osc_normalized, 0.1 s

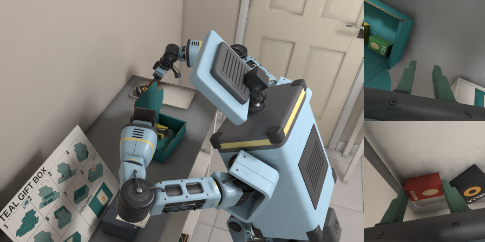R 726 -360 892, 40 4 -91, -12 99 -1, 59. L 461 181 981, 14 -20 -97, -23 95 -23, 30. Base. Camera -81 1048 1975, 32 -70 -63, -89 -45 5

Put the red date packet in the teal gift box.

[-0.026, -0.003, 0.094, 0.000, 0.000, 0.000, -0.03, 0.000, 0.000, 0.000, 0.000, 0.000, 0.000, 0.46, 0.000, 0.000, 0.000]
